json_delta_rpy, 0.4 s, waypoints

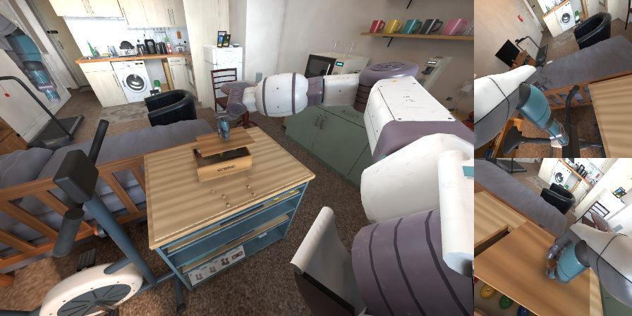R 724 -547 163, 0 0 -100, 94 -34 0, 17, tips 21 38 153, 35 75 155, 9 75 154. L 831 -42 491, 0 0 -100, -100 0 0, 119, tips 22 14 152, 30 -130 154, 6 -130 154. Camera 180 -62 619, 52 -56 -64, -73 -68 0

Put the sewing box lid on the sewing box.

{"right": {"position": {"x": -3.1, "y": 9.2, "z": 0.1}, "rotation": {"roll": -0.3, "pitch": -0.3, "yaw": 0.0}, "grip": 0.02, "thumb": {"thumb_x": 3.0, "thumb_y": 22.0, "thumb_z": -7.0}, "index": {"index_x": -2.5, "index_y": -11.2, "index_z": -3.6}, "middle": {"middle_x": -0.6, "middle_y": -10.0, "middle_z": -4.3}}, "left": {"position": {"x": -0.3, "y": 0.4, "z": 0.2}}}
